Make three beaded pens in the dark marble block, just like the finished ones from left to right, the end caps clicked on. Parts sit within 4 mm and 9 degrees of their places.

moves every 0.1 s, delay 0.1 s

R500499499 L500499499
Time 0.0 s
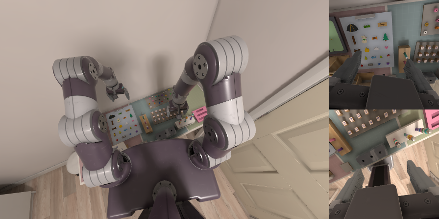C561 R512664326500600499599500515094e524544298 L419669359500600499599500514094e430563310

B500497503
B500491512
B500481524
B501471537
B502462548
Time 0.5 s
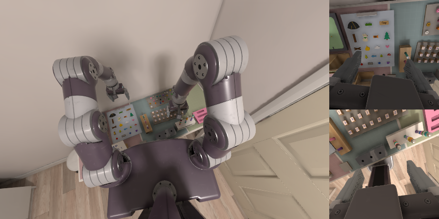C561 R513664326500600499599500515094e526544298 L420669359501600499599500514094e431563310

B503455557
B503448566
B503443573
B504439578
B505437580
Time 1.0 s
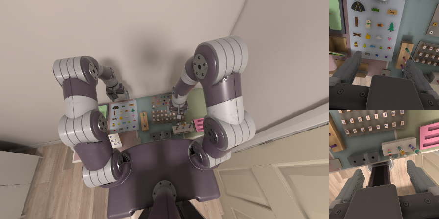C561 R512664327500600499599500515094e524544298 L419669359500600499599500514094e430564310

B505436581
B505437580
R501500500 B504439577
B504444572
B503449565
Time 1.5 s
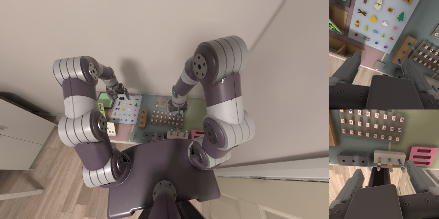C561 R512664327500600499599500515094e521544297 L418669359500600499599500514094e428564311

B502456556
B501464546
B501473534
B501482522
B500492510
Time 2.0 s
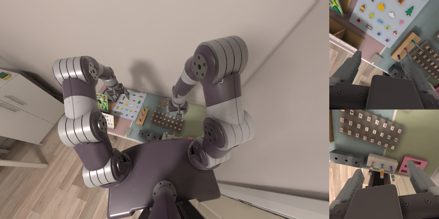C561 R512664326500600499599500515094e522544298 L418669359500600499599500514094e428564310

hold
hold
hold
hold
hold
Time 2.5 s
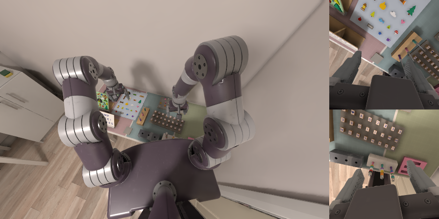C561 R513664326500600499599500515094e524544298 L419669359500600499599500514094e430563310

hold
hold
hold
R500501499 L500501499
R500507499e500508501 L500507499e500509501
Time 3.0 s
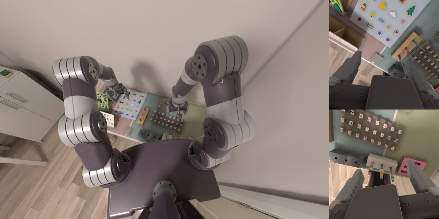C561 R512664326500600499599500515094e524544298 L419669359500600499599500514094e430564310

R501516499e500517501 L501516499e500517500
R501523499e500523501 L501522499e500523501
R500523499e499524502 L500523499e500523501
R500520499e500522500 L500520499e500522500
R500514499e501517497 L500514499e500517499
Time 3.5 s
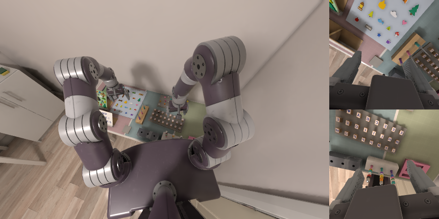C561 R512665326500600499599500515094e523544299 L419670359500600499599500514094e429563310

hold
hold
hold
hold
hold
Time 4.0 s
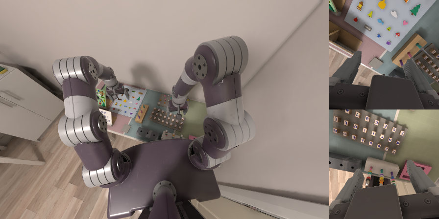C561 R512664326500600499599500515094e524544298 L419669359500600499599500514094e429564310

R493500502500504500460 L500490497
R484500505500508500460 L497482493500498500500
R474499509500513500460 L487479480500493500500
R466499513501517501470 L477483465500488500500
R462499515501519501500 L471490455500485500500
